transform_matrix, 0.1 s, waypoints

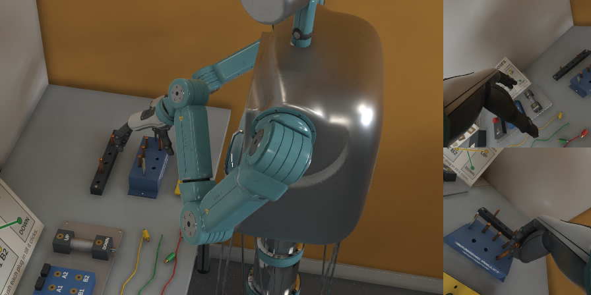R 381 -329 136, 12 4 -99, 99 -1 12, 1, tips 15 39 124, 24 56 126, 7 54 125. L 346 -23 351, 0 0 -100, -100 0 0, 96, tips 15 12 123, 21 -106 124, 4 -106 125. Base. Camera 13 1217 1565, 9 -72 -69, -99 -16 4
right matrix: 0.004 0.993 0.119 0.381 0.999 -0.008 0.035 -0.329 0.036 0.118 -0.992 0.136; gripper: 0.001; thumb: 0.015 0.039 0.124; index: 0.024 0.056 0.126; middle: 0.007 0.054 0.125
left matrix: 0.000 -1.000 0.000 0.346 -1.000 0.000 0.000 -0.023 0.000 0.000 -1.000 0.351; gripper: 0.096; thumb: 0.015 0.012 0.123; index: 0.021 -0.106 0.124; middle: 0.004 -0.106 0.125
base: 0.000 0.000 0.000

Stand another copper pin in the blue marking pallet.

right matrix: 0.004 0.993 0.119 0.381 0.999 -0.008 0.035 -0.329 0.036 0.119 -0.992 0.124; gripper: 0.000; thumb: 0.015 0.045 0.122; index: 0.023 0.053 0.124; middle: 0.006 0.051 0.124
base: 0.000 0.000 0.001
